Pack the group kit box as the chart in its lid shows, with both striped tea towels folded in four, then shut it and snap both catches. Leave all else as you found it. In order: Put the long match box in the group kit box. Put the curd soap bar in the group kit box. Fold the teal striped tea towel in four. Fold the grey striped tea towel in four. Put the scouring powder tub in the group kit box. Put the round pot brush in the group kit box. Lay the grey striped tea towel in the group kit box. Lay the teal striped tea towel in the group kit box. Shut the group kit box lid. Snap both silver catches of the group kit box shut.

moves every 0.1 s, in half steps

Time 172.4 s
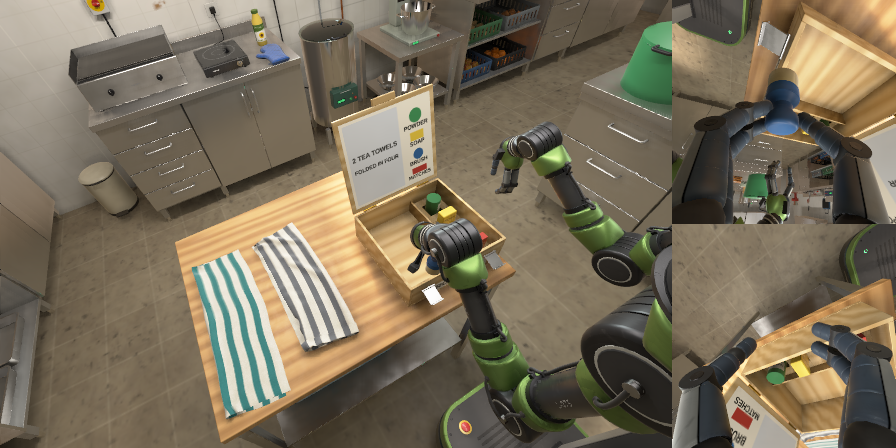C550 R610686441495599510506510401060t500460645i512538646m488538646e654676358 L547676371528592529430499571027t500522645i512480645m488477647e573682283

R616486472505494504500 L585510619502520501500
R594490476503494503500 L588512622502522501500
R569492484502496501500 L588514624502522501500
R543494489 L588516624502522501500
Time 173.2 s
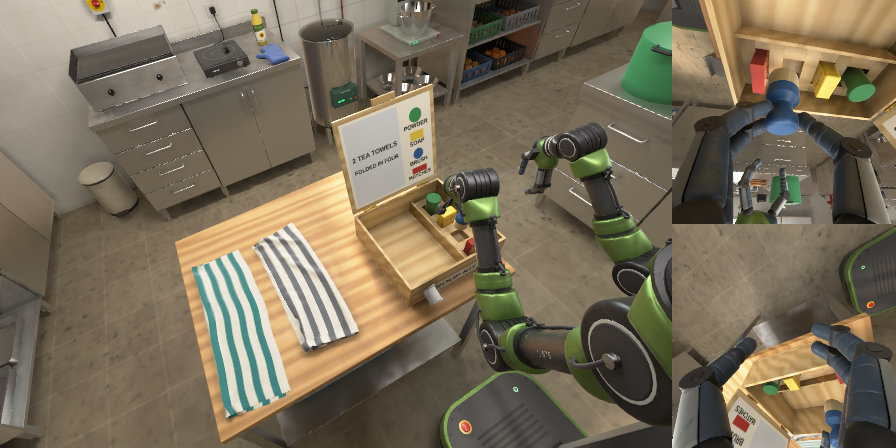C550 R628684438493599512510512401060t500460645i512538646m488538646e664680350 L576684413533592521449499586027t500522645i512480645m488477647e574676310

L545558562502510499500
L527568537502506499500
L512574518
L503574503
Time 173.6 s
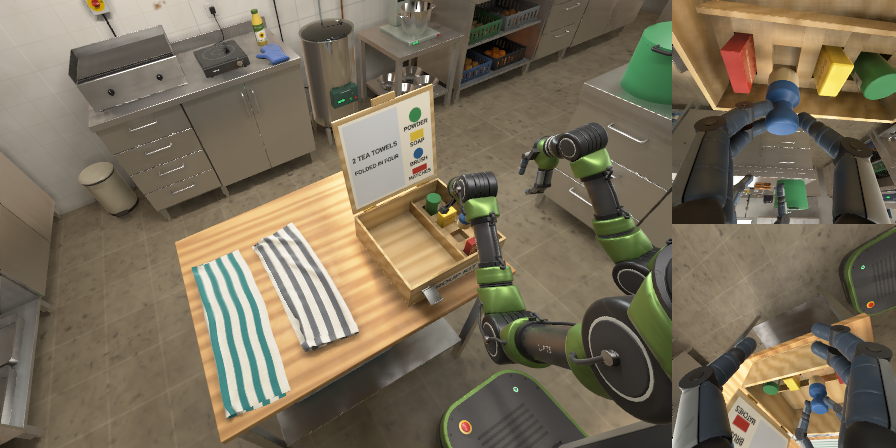C550 R628684438493599512510512401060t500460645i512538646m488538646e664680349 L581696420535592520453499588027t500522645i512480645m488477647e575675313

L501566498
L499550498
L499536498
L499520498
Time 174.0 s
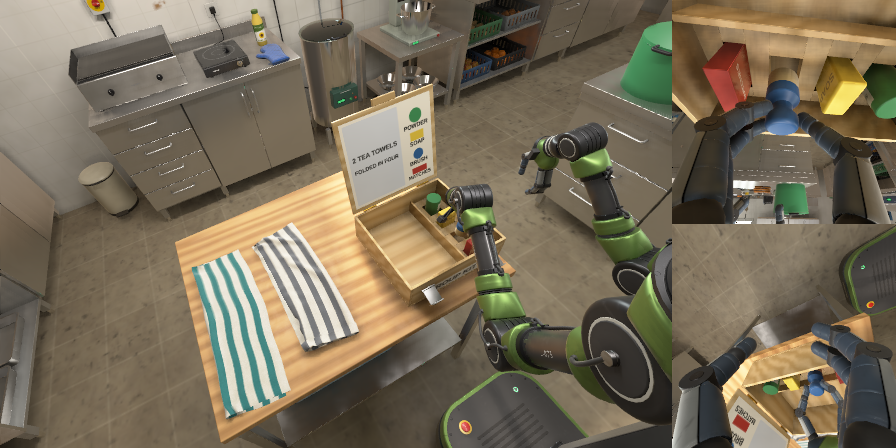C550 R628684438493599512510512401060t500460645i512538646m488538646e664680349 L581705420535591520452498588027t500522645i512480645m488477647e575676310

hold
hold
hold
Lt500490497i500506498
hold
R499500498
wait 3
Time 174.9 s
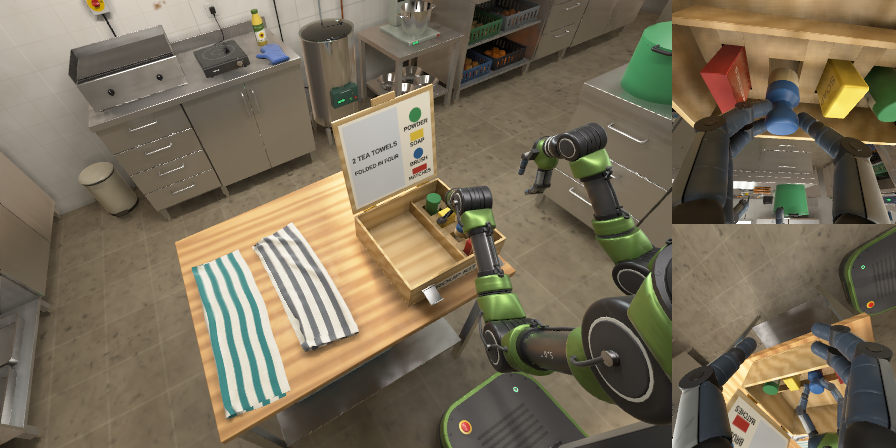C550 R627684438493599512510512401060t500460645i512538646m488538646e664680349 L581705420535591521452498588027t500522645i512479645m488477647e575676309

L501500498
L499500498
L499502498
L496504499501500498500
L496508499501500496500
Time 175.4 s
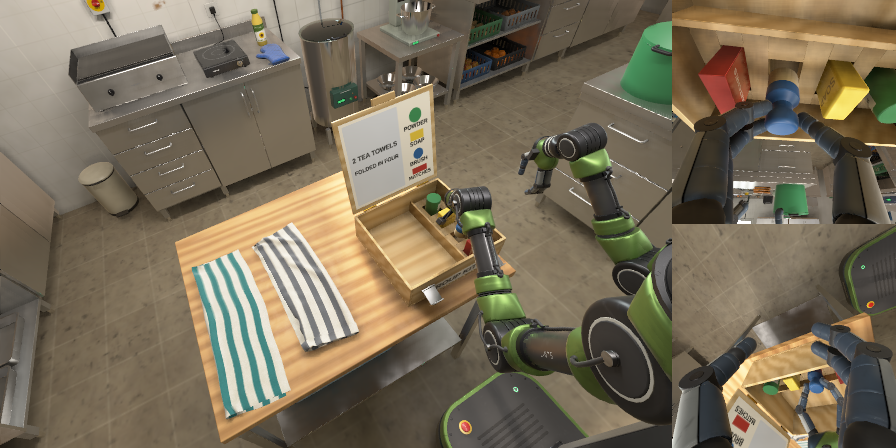C550 R627684438493599512510512401060t500460645i512538646m488538646e664680349 L580706420535591521452498588027t500522645i512479645m488477647e575676309

L496510499
L497512497
L499512498
L499512496
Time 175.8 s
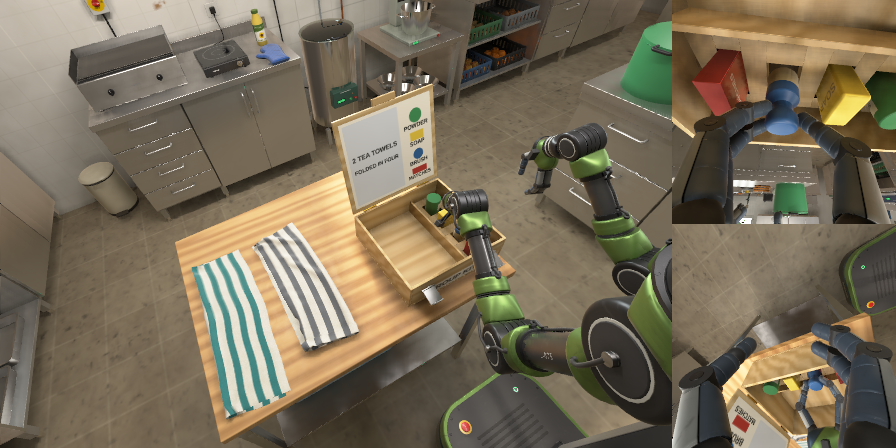C550 R627684438493599512510512401060t500460645i512538646m488538646e664680349 L580708420536591521452499588027t500522645i512479645m488477647e575677309

L501512496
L501512496
L501512498
L499512498
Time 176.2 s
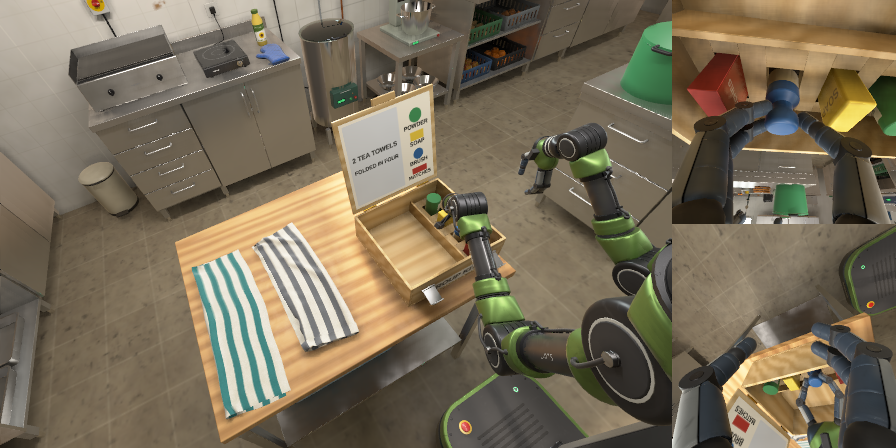C550 R627684438493599512510512401060t500460645i512538646m488538646e664680349 L580711420536591521452499588027t500522645i512479645m488477647e575677308

L499512498
L499512498
L501512498
L501512498
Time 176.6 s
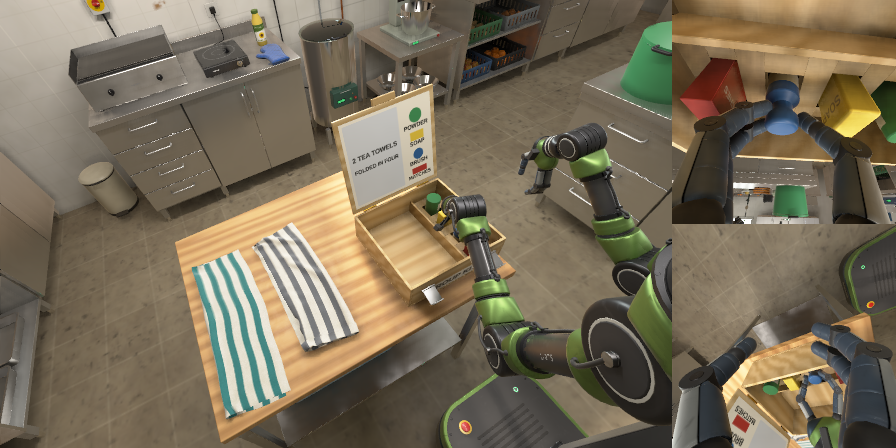C550 R627684438493599512510512401060t500460645i512538646m488538646e664680349 L580713420536591521452499588027t500522645i512479645m488477647e575677308

L501510498
L501510498
L501510498
L501508498
